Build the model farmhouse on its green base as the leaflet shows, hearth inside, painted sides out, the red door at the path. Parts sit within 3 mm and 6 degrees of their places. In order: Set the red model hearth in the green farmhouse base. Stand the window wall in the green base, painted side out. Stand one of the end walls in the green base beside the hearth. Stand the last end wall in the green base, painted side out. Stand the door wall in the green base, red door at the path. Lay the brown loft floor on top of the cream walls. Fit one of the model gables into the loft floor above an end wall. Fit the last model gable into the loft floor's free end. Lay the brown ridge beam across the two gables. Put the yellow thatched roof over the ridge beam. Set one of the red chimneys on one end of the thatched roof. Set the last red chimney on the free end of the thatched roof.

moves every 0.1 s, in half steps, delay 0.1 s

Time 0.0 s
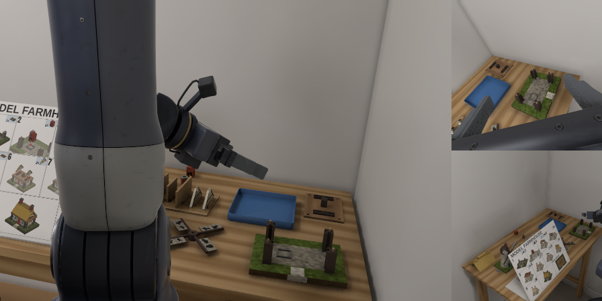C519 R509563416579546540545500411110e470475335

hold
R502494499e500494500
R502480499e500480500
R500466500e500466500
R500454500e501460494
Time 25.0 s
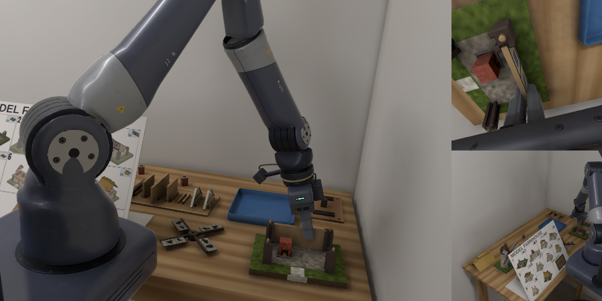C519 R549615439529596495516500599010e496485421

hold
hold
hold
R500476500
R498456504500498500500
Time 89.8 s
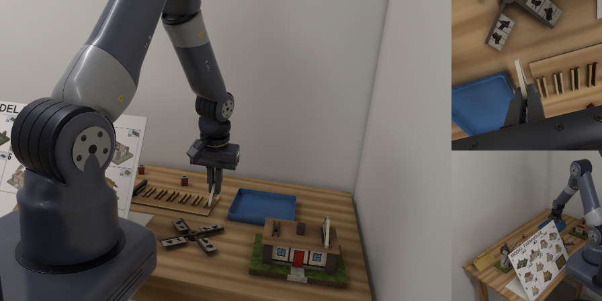C519 R498608477505598518403500523006e471476433

R557478419499496498500
R559478416499496498500
R557476419
R557478419498498501500
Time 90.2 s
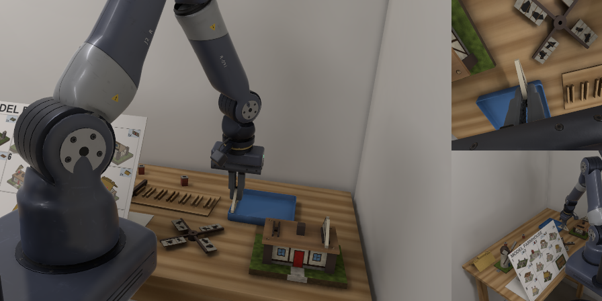C519 R511603459504598518402500521006e476472420

R557478419497496499500
R554480423499496498500
R549484431
R540496446500498500500
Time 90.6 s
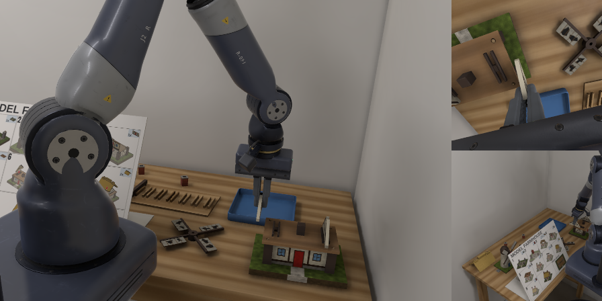C519 R523598442504598517402500518006e479470410

R529504462
R514504480
R503500493
R500500500
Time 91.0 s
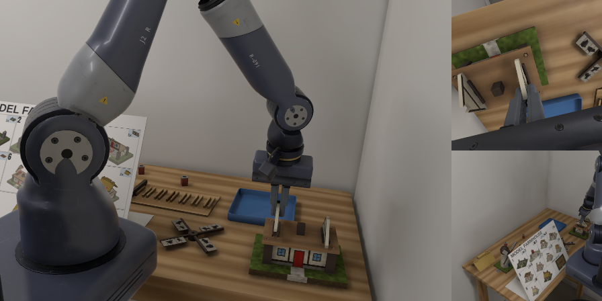C519 R529598433503598518402500517006e482471405

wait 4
R498500501
hold
hold
hold
R501510502
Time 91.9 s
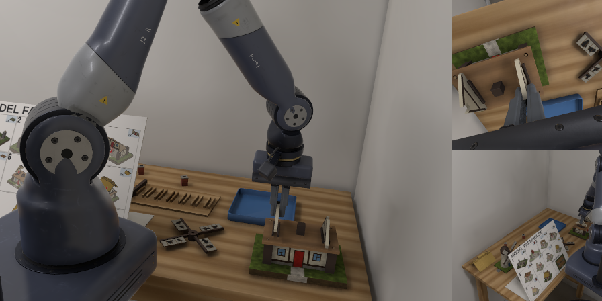C519 R529598434503598517402500517006e482471406

R501520502502498499500
R499518503
R498512501
R500512500
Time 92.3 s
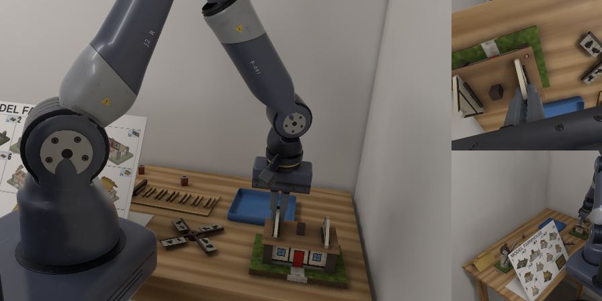C519 R529602434504598518401501517006e485473407

R499512498
R499508498
hold
hold
R500502500500500500513
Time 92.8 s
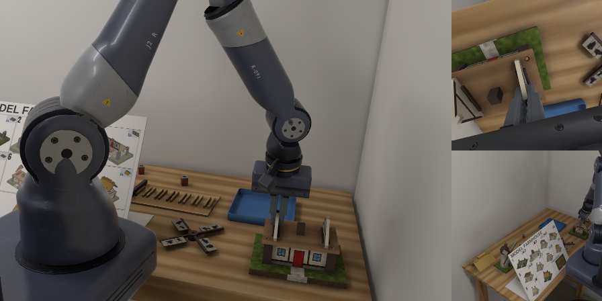C519 R529604434504598518401501517006e486474407

hold
hold
hold
hold
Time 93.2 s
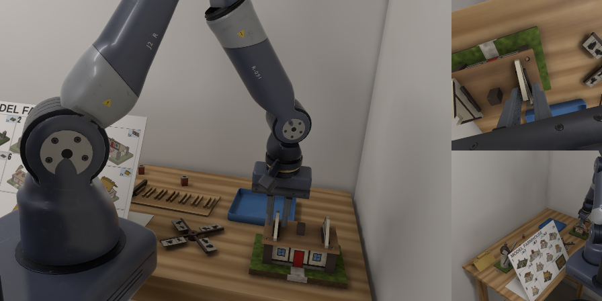C519 R529604434504598518401501517019e487474407

hold
R498476501
R498454504
R486448520
R476454542500502500509
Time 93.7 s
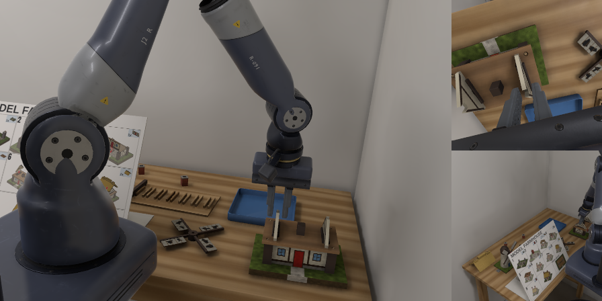C519 R529598435504598518401501517019e483471406

R463472567500504500500
R454492583503504501500
R449504591503504501500
R451506590500504500500
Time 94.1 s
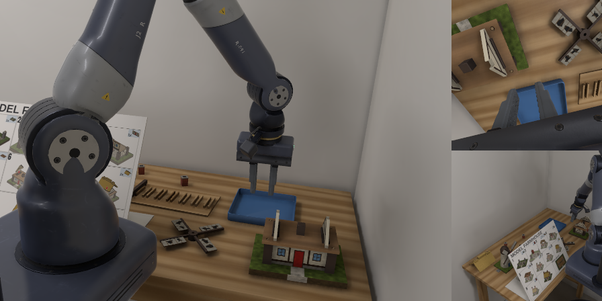C519 R521593450504598518402501519028e475468410

R448506589500504500500
R447506590503504501500
R444508585503504501500
R441510580503504501500
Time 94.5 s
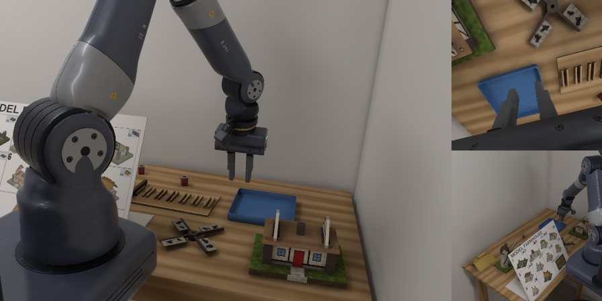C519 R509594470505598518403501522028e471470420

R434512577504504500500
R429514573
R424514564504502500500
R419516560
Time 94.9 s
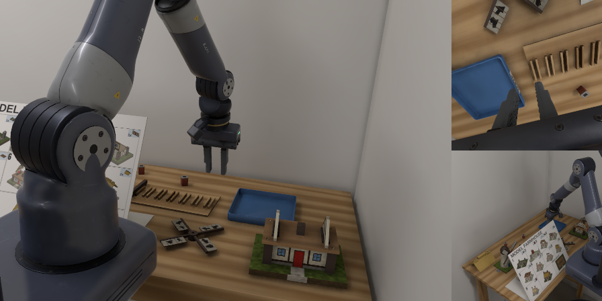C519 R495597487506598520403501525028e466473429

R416520550504500500500
R413520545504500500500
R409520538505500501500
R408522534507500500500
